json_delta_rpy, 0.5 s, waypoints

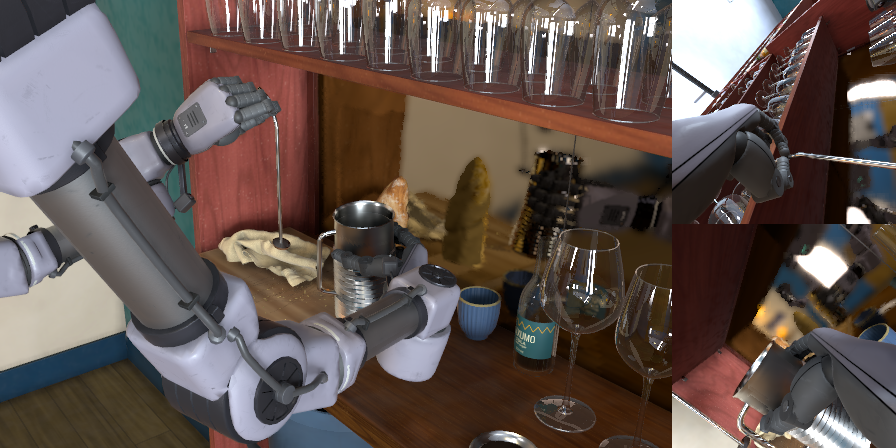R 645 -54 1070, 22 97 5, 97 -22 10, 81, tips 15 0 125, 25 97 127, 5 96 125, -15 95 122, -38 93 107. L 619 88 1252, 95 -29 10, 29 72 -64, 0, tips 15 -37 108, 21 -51 109, 5 -45 63, -12 -43 56, -28 -40 51. Base. Camera -154 -600 1486, 74 56 -37, 60 -80 0

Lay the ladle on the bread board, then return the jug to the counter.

{"right": {"position": {"x": -9.1, "y": -82.5, "z": -15.7}, "rotation": {"roll": -1.2, "pitch": 5.0, "yaw": -2.9}, "grip": 0.69, "thumb": {"thumb_x": 3.0, "thumb_y": 33.0, "thumb_z": -1.0}, "index": {"index_x": 1.0, "index_y": -13.0, "index_z": 2.0}, "middle": {"middle_x": 0.0, "middle_y": -10.3, "middle_z": -0.1}, "ring": {"ring_x": 0.8, "ring_y": -5.2, "ring_z": 0.4}, "little": {"little_x": -4.0, "little_y": -3.2, "little_z": 1.1}}, "left": {"position": {"x": 11.6, "y": -5.0, "z": -106.0}, "rotation": {"roll": -8.1, "pitch": 6.4, "yaw": 1.1}, "thumb": {"thumb_x": 1.8, "thumb_y": -4.7, "thumb_z": -2.4}, "index": {"index_x": -1.0, "index_y": 6.0, "index_z": -4.7}, "middle": {"middle_x": 0.0, "middle_y": -0.1, "middle_z": 0.0}, "ring": {"ring_x": 0.1, "ring_y": -0.1, "ring_z": 0.0}, "little": {"little_x": 0.2, "little_y": -0.1, "little_z": 0.0}}, "base": {"forward": 0.2, "left": 0.2, "turn_left": 0.0}}
